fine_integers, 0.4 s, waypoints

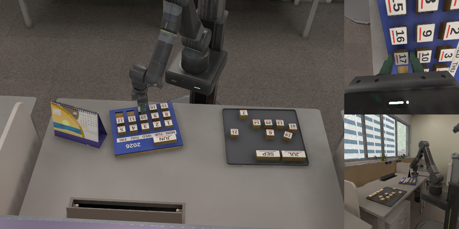R 478 -105 47, 0 0 -100, 83 56 0, 40. Base. Camera 1607 510 1448, -61 -25 -75, -39 92 1
47839,-10458,4710,-14659,-27747,-14,3969,0,0,0

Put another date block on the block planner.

47904,-10437,4638,-14674,-27764,-2,4732,5,-2,4
